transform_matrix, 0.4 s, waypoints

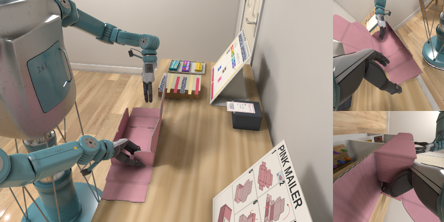R 453 -97 821, 77 7 -64, -7 100 2, 10, tips 15 32 123, 21 69 129, 4 45 124. L 410 246 896, -2 11 -99, -22 97 11, 80, tips 15 1 125, 21 -94 125, 4 -95 126. Base. Camera 647 -760 1489, -12 82 -56, 99 15 1
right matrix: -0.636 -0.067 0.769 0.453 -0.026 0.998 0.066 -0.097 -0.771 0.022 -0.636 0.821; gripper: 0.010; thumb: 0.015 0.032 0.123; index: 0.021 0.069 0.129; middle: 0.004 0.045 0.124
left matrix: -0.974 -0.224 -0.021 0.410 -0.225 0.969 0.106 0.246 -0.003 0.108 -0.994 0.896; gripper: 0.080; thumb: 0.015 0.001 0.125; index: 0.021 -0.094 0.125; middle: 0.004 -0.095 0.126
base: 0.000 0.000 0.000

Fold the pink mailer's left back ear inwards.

right matrix: -0.641 -0.068 0.765 0.450 -0.042 0.998 0.053 -0.101 -0.767 0.002 -0.642 0.806; gripper: 0.000; thumb: 0.017 0.039 0.121; index: 0.027 0.077 0.129; middle: 0.005 0.040 0.122
left matrix: -0.966 -0.254 -0.039 0.461 -0.257 0.956 0.139 0.299 0.002 0.145 -0.989 0.904
